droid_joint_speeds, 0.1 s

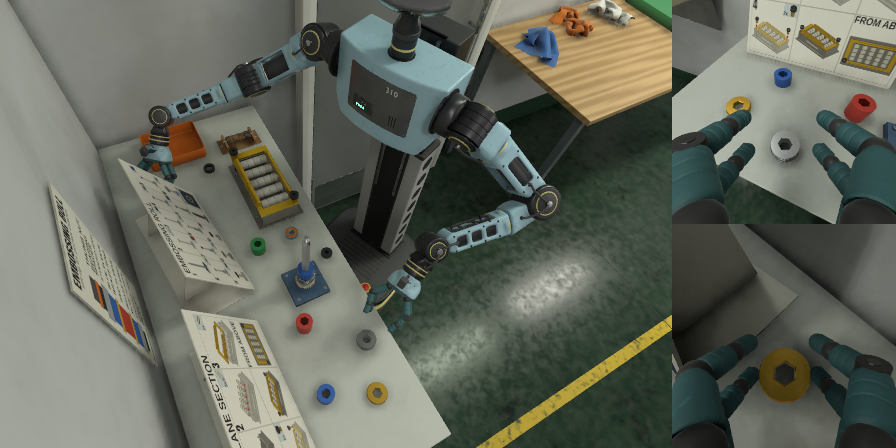R joints 22 43 -1 47 85 -58 17, 561 -506 806, 62 33 -71, 47 -88 0, 46, tips 19 -32 131, 19 31 131, -19 34 132, -19 -33 132. L joints -32 52 -1 129 1 -40 142, 461 319 888, 83 0 -55, 1 -100 1, 59, tips 19 38 131, 19 -38 131, -19 -37 131, -19 37 131. Torso joints 731. Base. Camera 872 422 1893, -46 -31 -83, -64 76 7

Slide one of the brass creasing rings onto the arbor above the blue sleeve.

[-1.09, 0.48, 0.36, 1.27, 0.36, 0.18, 0.68, 0.58, 0.000, 0.000, 0.000, 0.000, 0.000, 0.000, 0.000, 0.000, 0.000, 0.000, 0.000, 0.000, 0.03, 0.01, -0.02, -0.01, 0.01, -0.01, 0.00, 0.47, 0.000, 0.000, 0.000, 0.000, 0.000, 0.000, 0.000, 0.000, 0.000, 0.000, 0.000, 0.000, -0.001, 0.000, 0.000, 0.00]
